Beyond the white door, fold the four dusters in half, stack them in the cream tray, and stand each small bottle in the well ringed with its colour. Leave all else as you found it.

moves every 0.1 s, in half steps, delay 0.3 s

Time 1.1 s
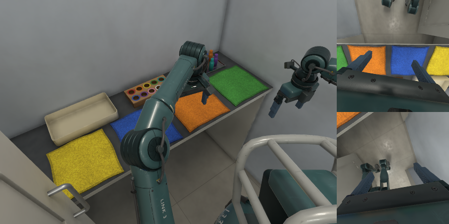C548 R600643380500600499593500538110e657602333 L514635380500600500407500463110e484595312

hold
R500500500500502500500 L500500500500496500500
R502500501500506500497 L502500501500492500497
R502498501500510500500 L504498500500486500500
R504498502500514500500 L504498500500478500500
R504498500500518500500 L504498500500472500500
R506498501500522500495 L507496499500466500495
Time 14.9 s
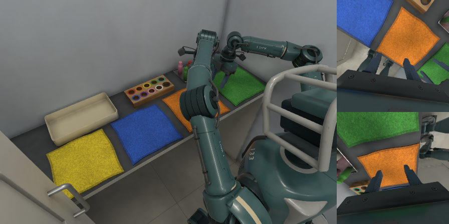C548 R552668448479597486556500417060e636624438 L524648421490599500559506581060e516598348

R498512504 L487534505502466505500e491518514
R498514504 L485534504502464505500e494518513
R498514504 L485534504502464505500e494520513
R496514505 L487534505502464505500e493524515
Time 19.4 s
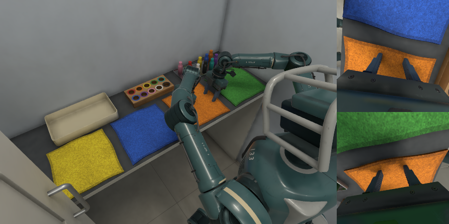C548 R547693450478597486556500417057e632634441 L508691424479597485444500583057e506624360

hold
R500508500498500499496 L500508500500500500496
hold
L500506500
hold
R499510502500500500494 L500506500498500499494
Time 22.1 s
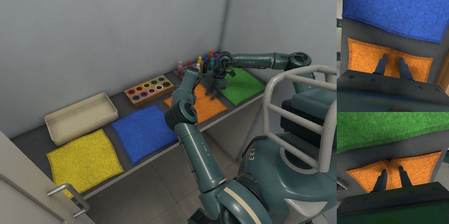C548 R547693450478596485556500417032e632634441 L508692424478597486444500583032e506624360

R501508503
hold
R501508503500500500494 L497508501498500499494
hold
R502510501 L500506500
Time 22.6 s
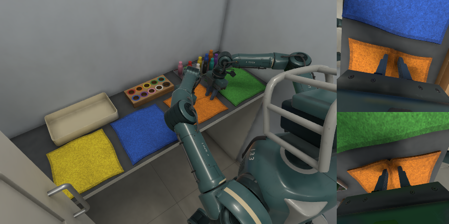C548 R547693450478597485556500417028e632634441 L508692424478597486444499583028e505624360

hold
R501510503499500497495 L499508502500500500495
hold
hold
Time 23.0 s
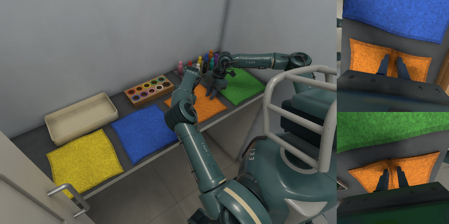C548 R547693450478596486557501418023e632634441 L508691424479597486444500583023e506624360

R500508500
R500508500500500500494 L500506500500500500494
hold
R501510503 L498508499
hold
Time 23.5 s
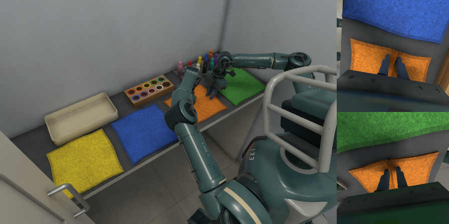C548 R547693450479597485557500418019e632634441 L508692424479597486444500583019e506624360

R502508501499500497495 L497506501498500499495
hold
R502510501 L500508500
R500510500500500500500
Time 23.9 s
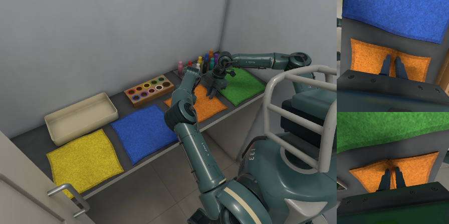C548 R547693450478596485557500418011e632634441 L508691424479597486444499583011e505624360

R500510500500500500497 L500508500499500502497
hold
R502508501 L501506498498500499500
hold
L500508500
